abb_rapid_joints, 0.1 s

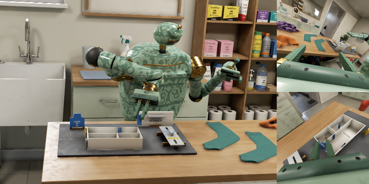R joints 140 46 -125 112 -155 109 75, 611 -352 128, 52 -56 -64, -74 -68 0, 20. L joints -21 20 87 142 -72 91 -55, 284 367 179, 79 -61 -7, -59 -78 19, 110. Torso joints 178. Base. Camera 2038 -1064 652, -87 43 -26, 43 90 5
T_ROB_R: MoveAbsJ [140.4,46.4,-124.6,111.8,-154.7,109.0,75.2], vmax, fine, tool0;
T_ROB_R: g_MoveTo 19.6;
T_ROB_L: MoveAbsJ [-21.0,20.4,87.3,141.8,-72.2,91.2,-55.0], vmax, fine, tool0;
T_ROB_L: g_MoveTo 110.0;
Set_torso [178.4];
Set_base [0.0,0.0,0.0];

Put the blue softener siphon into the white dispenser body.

T_ROB_R: MoveAbsJ [142.5,59.5,-124.7,113.6,-155.0,96.7,64.5], vmax, fine, tool0;
T_ROB_R: g_MoveTo 1.2;
